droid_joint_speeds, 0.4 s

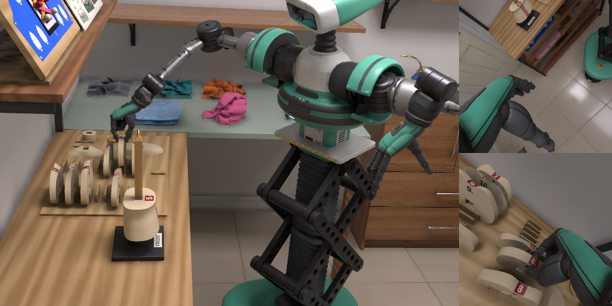R joints 43 95 -58 111 48 -53 75, 445 -494 128, 2 1 -100, 79 -61 1, 3, tips 15 34 124, 15 60 126, 7 44 65, -10 41 57, -22 41 52. L joints 70 97 -41 97 108 -102 -43, 338 494 362, -23 27 -93, -60 72 36, 96, tips 15 12 123, 21 -106 124, 4 -106 125, -13 -107 122, -28 -104 102. Torso joints 284. Base. Camera 1418 1063 910, -63 -66 -41, -74 67 6

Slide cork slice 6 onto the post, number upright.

[0.19, 0.16, 0.30, 0.16, 0.36, -0.33, -0.26, 1.00, 0.000, 0.000, 0.000, 0.000, 0.000, 0.000, 0.000, 0.003, -0.005, 0.000, 0.000, 0.000, -0.001, 0.002, -0.002, 0.00, 0.00, 0.00, 0.00, 0.00, 0.00, 0.00, 0.00, 0.000, 0.000, 0.000, 0.000, 0.000, 0.000, 0.000, 0.000, 0.000, 0.000, 0.000, 0.000, 0.000, 0.000, 0.000, 0.000, 0.000, 0.000, 0.000]
